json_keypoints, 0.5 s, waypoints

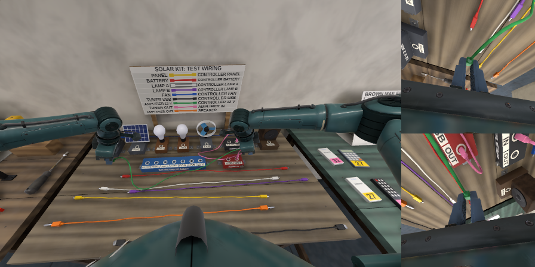R 490 -237 126, 14 -42 -90, 97 -14 22, 10. L 454 339 142, 0 38 -92, -99 -13 -6, 10. Base. Camera 113 -4 571, 75 -3 -67, -5 -100 0
{"right": {"points": [473.5, -186.6, 233.5, 475.7, -234.9, 122.7, 504.6, -239.2, 129.2]}, "left": {"points": [453.9, 292.4, 253.2, 439.4, 336.7, 141.5, 469.1, 340.4, 143.2]}, "base": [0.0, 0.0, 0.000]}

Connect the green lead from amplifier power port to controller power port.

{"right": {"points": [509.8, -207.8, 275.3, 527.7, -219.7, 156.8, 545.0, -228.3, 162.0]}, "left": {"points": [470.4, 204.3, 276.8, 467.4, 207.1, 156.4, 486.9, 211.4, 157.7]}, "base": [-0.1, -0.1, 0.000]}
